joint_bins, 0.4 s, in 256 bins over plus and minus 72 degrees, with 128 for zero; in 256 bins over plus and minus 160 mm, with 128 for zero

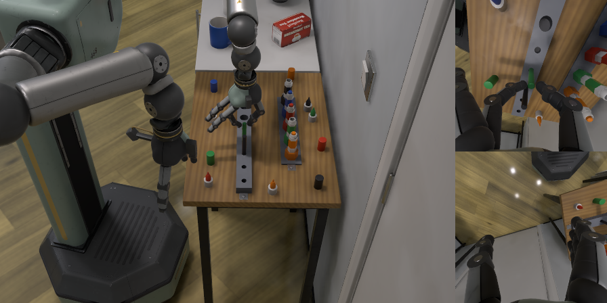R joints 139 57 -128 127 -79 23 64, 418 -301 261, 0 0 -100, 0 100 0, 126, tips 0 -75 145, 23 74 147, 0 74 147, -23 74 147. L joints 104 19 -117 104 -66 8 18, 490 79 104, 0 1 -100, 91 42 0, 14, tips 0 17 145, 23 -102 129, 0 -15 146, -23 -102 129. Torso joints 693. Base. Camera 734 -1008 1156, -18 66 -73, 97 25 -1

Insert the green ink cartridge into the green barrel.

128 128 128 128 128 128 128 255 128 128 128 128 128 128 128 128 128 128 128 128 128 128 128 128 128 128 128 23 128 127 129 128 127 128 128 129 128 128 127 128 128 128 128 128
